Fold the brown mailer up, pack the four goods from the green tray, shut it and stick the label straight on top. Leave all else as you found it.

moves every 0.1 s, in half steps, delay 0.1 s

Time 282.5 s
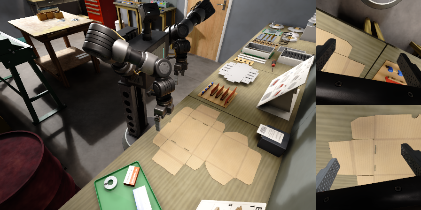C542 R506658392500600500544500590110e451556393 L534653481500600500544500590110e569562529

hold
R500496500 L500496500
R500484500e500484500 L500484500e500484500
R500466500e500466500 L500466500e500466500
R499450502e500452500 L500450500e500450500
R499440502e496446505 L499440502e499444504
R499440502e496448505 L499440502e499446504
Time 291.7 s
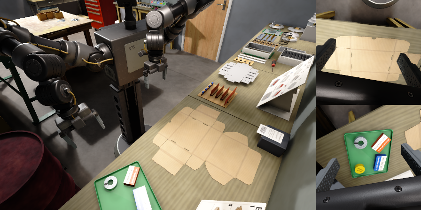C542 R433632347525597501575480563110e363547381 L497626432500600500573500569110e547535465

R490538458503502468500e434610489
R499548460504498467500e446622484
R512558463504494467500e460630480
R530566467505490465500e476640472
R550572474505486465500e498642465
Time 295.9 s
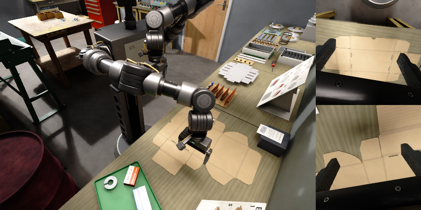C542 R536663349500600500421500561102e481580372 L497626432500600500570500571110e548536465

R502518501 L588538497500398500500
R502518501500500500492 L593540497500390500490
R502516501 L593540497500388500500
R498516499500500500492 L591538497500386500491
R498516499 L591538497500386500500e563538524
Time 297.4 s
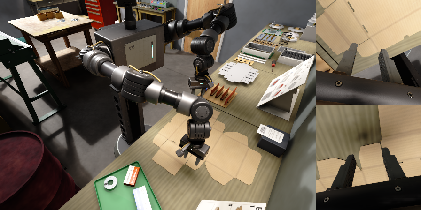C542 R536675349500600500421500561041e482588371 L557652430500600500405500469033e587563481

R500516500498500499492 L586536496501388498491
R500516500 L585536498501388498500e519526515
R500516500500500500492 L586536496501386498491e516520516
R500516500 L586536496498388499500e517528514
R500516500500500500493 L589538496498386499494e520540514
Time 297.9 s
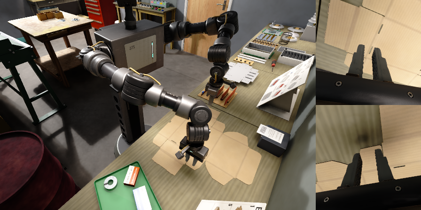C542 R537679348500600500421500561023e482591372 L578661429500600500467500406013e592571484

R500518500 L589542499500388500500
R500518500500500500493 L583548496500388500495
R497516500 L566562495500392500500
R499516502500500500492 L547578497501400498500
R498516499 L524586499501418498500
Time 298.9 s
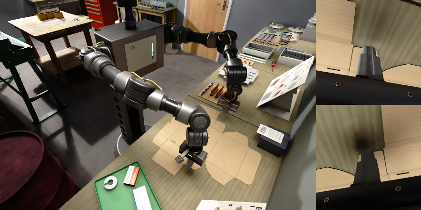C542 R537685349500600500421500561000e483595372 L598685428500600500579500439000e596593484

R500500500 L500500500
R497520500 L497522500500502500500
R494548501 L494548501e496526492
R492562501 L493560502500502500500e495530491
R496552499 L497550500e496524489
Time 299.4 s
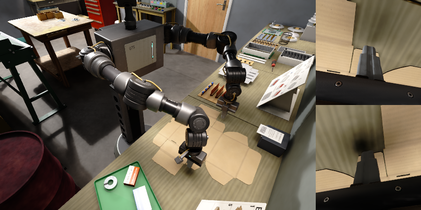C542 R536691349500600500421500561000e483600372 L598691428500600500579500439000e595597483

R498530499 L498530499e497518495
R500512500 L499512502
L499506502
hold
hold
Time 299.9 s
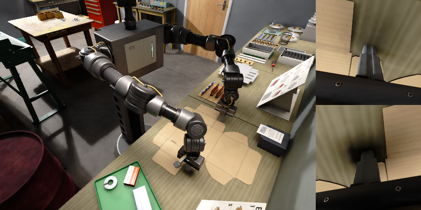C542 R535695348500600500421501561000e483602372 L598695428500600499579499438000e595599483

R505506507 L495506496
R508506512 L491506492
R512506517 L486506486
R515506520 L484506482
R513504516 L487502484
R511500515 L489500485
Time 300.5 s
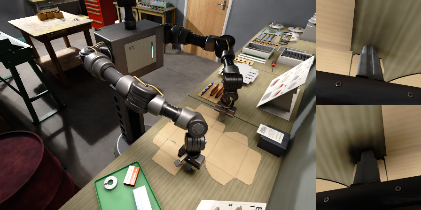C542 R536695349500600498421501562000e484602374 L597695427501600501579500439000e594599481

R511496515e504488501 L489496485
R511492515 L489492485496502502500
R511486515 L489486488
R510482516 L488480490
R512476517 L487474487
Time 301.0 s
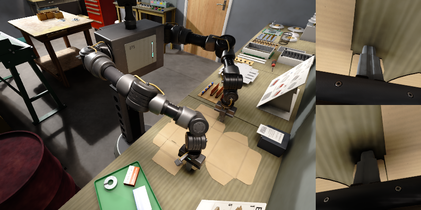C542 R536694349499600498421500562000e484600373 L597694427502600502579499438000e594597481

R512474517 L489474485
L492482491
R500492500 L498490499
R500498500
hold
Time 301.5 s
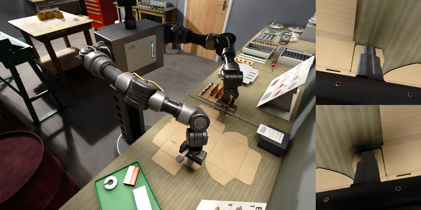C542 R538690352500600500421500561000e484598373 L595690425501600500578499438000e594595481

hold
R490510487 L508512512
R482520478 L515524520502498501500
R482530478 L515532520
R492528491 L506528508
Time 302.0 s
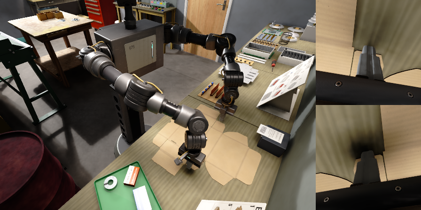C542 R536693349500600500421500561000e483600372 L597693428500600500579500439000e595597482

R498520499 L502518501
L500508500
hold
R500502500
hold
R503504503 L498504496
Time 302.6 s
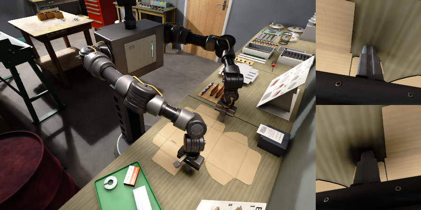C542 R535695348500600500421500561000e483601372 L597695428500600500579500439000e595599482

R506506508 L494506492
R511508512 L489506485
R514508517 L485506480
R513506516502500501500 L485504480
R513504513 L490502484
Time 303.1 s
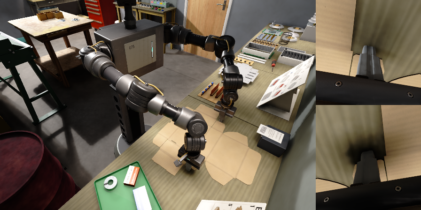C542 R536695349499600498421500562000e484602374 L596695427501600501579500439000e594599480

R513500513 L490500484
R513496513 L490496484
R511492512 L490490484495502503500
R510486513 L489484485
R511480515 L489476485
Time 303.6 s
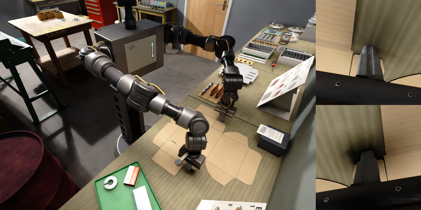C542 R536694349498600498422500562000e485601374 L597694427501600502579500439000e594598480

R512474517 L486472486
R513478516 L487476487
L495486496
R500496500
hold
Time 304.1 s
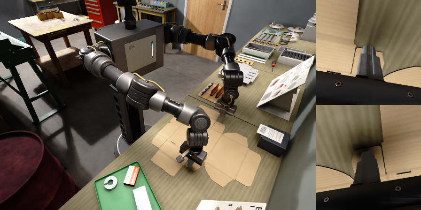C542 R538690351499600500421500561000e485598374 L595690425500600500579500438000e594596481

L500500500
R497500497 L502502501
R486506483500502497500 L506514505
R474516468 L511526509
R475526471 L509530508
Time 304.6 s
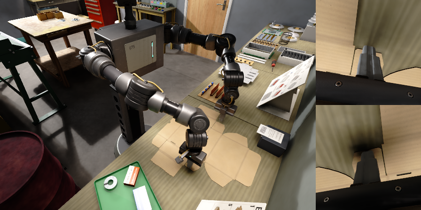C542 R535691349500600500422501562000e482599371 L596692426500600500579500439000e594597481

R487530484 L503526503
R498522499 L500516500
hold
hold
R500502500
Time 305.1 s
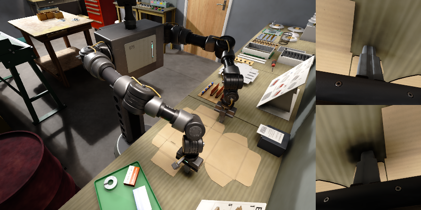C542 R534695347501600500422501562000e482601371 L596695426500600500579500438000e594599481

hold
R502504501 L498504499
R508506506 L495506493
R511508512502500501500 L490506487
R516508518 L487506481
R513506516 L487504481
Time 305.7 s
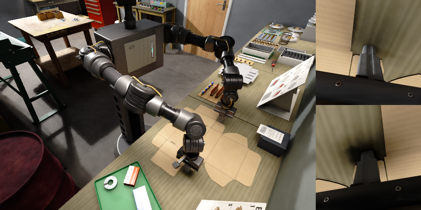C542 R535695348500600499422500562000e483602373 L596695425500600500579500439000e593600479

R513504513 L489502485
R513500513 L489498485
R513496513 L489494485
R513492513 L489490485
R511484515 L489482485
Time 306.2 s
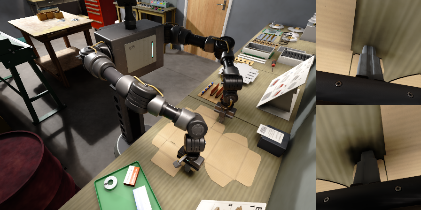C542 R535695348499600499422500563000e484601373 L596695425501600502579500439000e593599479

R510478516 L487476487
R512474517 L486472486
R513480516 L486478486
R510488513 L490488487
R510498510 L490496490
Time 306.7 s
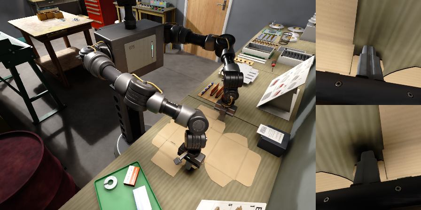C542 R535690349499600499422500563000e483598372 L595690424501600501579500439000e593596479

hold
hold
R508502509503498497500
R510500510 L492498488
R511488515505498497500 L489488485495502503500
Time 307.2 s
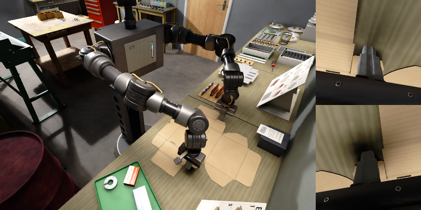C542 R535690349499600499422500562000e483598372 L595690424501600501579500439000e593596479

R514476517508498494500 L487474481492502506500
R519466524513498490500 L481464476487502510500
R523466529515500489500 L476462470484500513500e509480518
R527470533516500487500 L474468466484500513500
R531474538517500486500 L471474463484500513500
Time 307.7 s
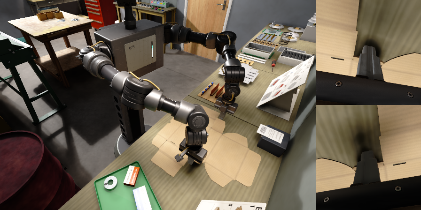C542 R539683353505600507421500562000e480594370 L591683420494600493579500438000e594592482

R536480545520500485500e492492491 L464480455480500515500
R542488553521500484500 L458490447479500516500
R547502559520500485500 L453502441479500516500
R548518561517500486500 L453518441484500513500
R544536554513500490500 L456534446488500511500
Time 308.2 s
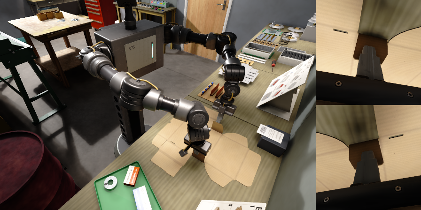C542 R549681365517596521421500562000e480596369 L582681408483596478579500438000e594596481

R537548546509500492500 L463546451491500508500
R526554534507500495500 L474554466493500505500
R518554522504500495500 L484554479495500503500
R508540512503500497500 L492540491496500502500
R502518501 L498520499
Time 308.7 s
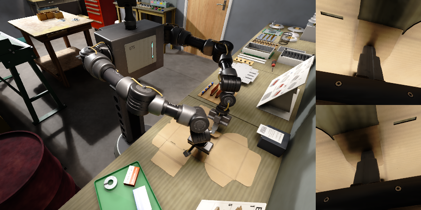C542 R554692373521594527421500562000e483605373 L576692400479594473579500438000e591606477

R494482492499500502500 L506480508501500498500
R484452482497500503500 L514450517503500497500e515460513
R471432460495500503500 L530432535504500495500e526444532
R455436445495500503500 L542438556505500497500e533448545
R445460434493500505500 L549460569507500495500e532460552
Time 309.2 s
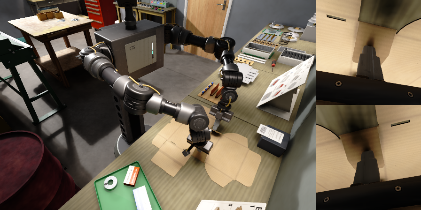C542 R549682365519595524421501562000e479598369 L582682408481595476579500438000e595598482

R440480438495500506500 L548480574507500495500e531476557
R430498471494500508500 L513498575508500494500e529488553
R415508512492500506500 L471508580509500495500e525500549
R403512539489500507500 L437510583511500493500e519498539
R395512543488500508500 L432512589513500490500
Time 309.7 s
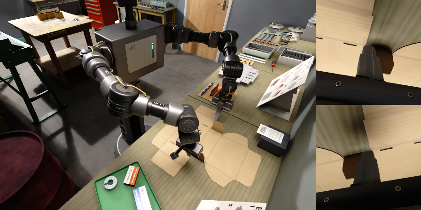C542 R530682363514597517422501562000e464594358 L579682426486597482579500438000e601595494

R395514543488500511500e431492467 L432514592515500489500
R398516543487500513500e442494476 L438518591515500489500
R400516542487500513500e450492479 L441518591513500490500
R399516541487500513500 L439518590515500491500
R394518540487500513500 L436518593515500491500
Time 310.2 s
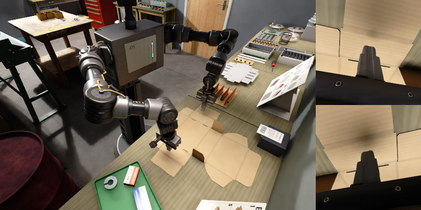C542 R508685372506600507422500562000e450593352 L566685445494600492579499439000e602595497

R401518538488498511500 L437518586513500490500
R421534530491498508500 L451534569512500492500e487498466
R448548522495500506500 L467548546
R474548510 L487546523505500497500
R490534502 L495532509
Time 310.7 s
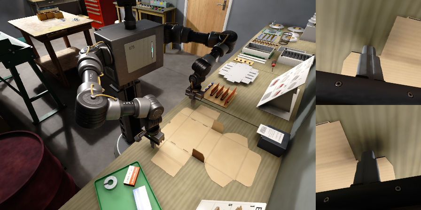C542 R492693378501600501422500562000e445598350 L556693459500600499579500439000e600598492

R500514500499500502500
L500506500
hold
hold
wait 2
R508504509 L493502489499502502500
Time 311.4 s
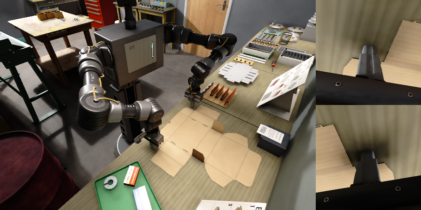C542 R492695378500600500422500562000e445599351 L556695459500600500579500438000e600600492

R514506517 L487504481
R519506521 L483504476
R518506520 L485504480
R514504514501500498500 L490502484
R514502514 L490500484
